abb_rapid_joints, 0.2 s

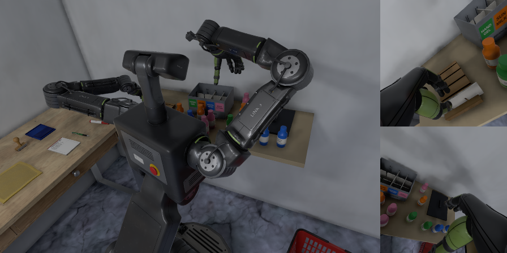R joints 141 23 -88 106 -76 94 -97, 360 -21 363, 0 0 -100, 100 0 0, 96, tips 15 -12 123, 21 106 124, 4 106 125, -13 107 122, -28 104 102. L joints 65 123 -71 139 70 -47 46, 294 443 101, 5 1 -100, -97 -25 -5, 15, tips 15 -31 125, 24 -62 126, 7 -62 125, -10 -40 66, -21 -39 59. Torso joints 406. Base. Camera -358 -537 797, 55 58 -60, 66 -74 -10
T_ROB_R: MoveAbsJ [140.9,23.1,-87.7,105.9,-75.5,93.9,-96.5], vmax, fine, tool0;
T_ROB_R: g_MoveTo 96.0;
T_ROB_R: Set_thumb [14.9,-12.0,123.1];
T_ROB_R: Set_index [21.1,105.6,124.2];
T_ROB_R: Set_middle [3.9,106.3,125.3];
T_ROB_R: Set_ring [-12.6,106.7,121.6];
T_ROB_R: Set_little [-28.2,104.3,102.2];
T_ROB_L: MoveAbsJ [64.8,123.3,-70.6,139.1,69.6,-46.6,45.8], vmax, fine, tool0;
T_ROB_L: g_MoveTo 15.3;
T_ROB_L: Set_thumb [14.6,-31.4,124.8];
T_ROB_L: Set_index [24.0,-61.7,125.8];
T_ROB_L: Set_middle [6.5,-61.8,125.2];
T_ROB_L: Set_ring [-9.9,-39.7,65.6];
T_ROB_L: Set_little [-21.5,-39.2,59.4];
Set_torso [406.1];
Set_base [0.0,0.0,0.0];

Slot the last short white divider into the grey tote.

T_ROB_L: MoveAbsJ [64.3,122.0,-73.7,138.8,65.2,-45.0,48.1], vmax, fine, tool0;
T_ROB_L: g_MoveTo 13.0;
T_ROB_L: Set_thumb [14.6,-34.4,124.8];
T_ROB_L: Set_index [24.0,-59.7,125.8];
T_ROB_L: Set_middle [6.5,-61.9,125.2];
T_ROB_L: Set_ring [-9.9,-39.6,65.2];
T_ROB_L: Set_little [-21.2,-39.3,59.4];
Set_base [-0.1,-0.1,0.0];
